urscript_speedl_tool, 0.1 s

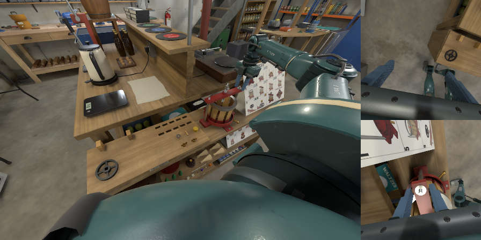R 332 353 597, 0 100 0, 48 0 -88, 36. L -533 149 98, 0 100 0, 82 0 58, 110. Base. Head -35 46. Camera 557, 0 72 69, 100 0 0

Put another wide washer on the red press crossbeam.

speedl(in_tool([-0.078, 0.054, -0.095, 0.00, 0.00, 0.33]), a=5) # right
rq_move(172) # right
speedl(in_tool([0.000, 0.000, 0.000, 0.00, 0.00, 0.00]), a=5) # left
rq_move(0) # left
set_base([0.000, 0.000, 0.00])
set_head([0.00, 0.00])
